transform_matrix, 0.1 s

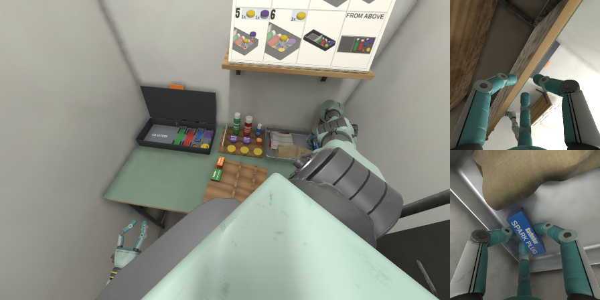R 155 -821 824, -14 -11 -98, 92 -37 -9, 27, tips 0 -21 144, 23 12 146, -16 7 143. L 439 111 777, 66 -75 0, 66 58 49, 33, tips 0 25 147, 21 -12 147, -22 -12 147. Base. Head -42 52. Camera 79 -53 1504, 46 -41 -79, -67 -74 0
right matrix: 0.354 0.925 -0.138 0.155 0.922 -0.370 -0.111 -0.821 -0.154 -0.088 -0.984 0.824; gripper: 0.027; thumb: 0.000 -0.021 0.144; index: 0.023 0.012 0.146; middle: -0.016 0.007 0.143
left matrix: 0.365 0.656 0.661 0.439 0.321 0.578 -0.751 0.111 -0.874 0.486 0.000 0.777; gripper: 0.033; thumb: 0.000 0.025 0.147; index: 0.021 -0.012 0.147; middle: -0.022 -0.012 0.147
base: 0.000 0.000 0.000
head: -0.733 0.908

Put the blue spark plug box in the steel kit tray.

right matrix: 0.354 0.925 -0.139 0.155 0.923 -0.369 -0.111 -0.821 -0.154 -0.089 -0.984 0.823; gripper: 0.014
left matrix: 0.365 0.656 0.661 0.439 0.320 0.578 -0.751 0.111 -0.874 0.485 0.001 0.777
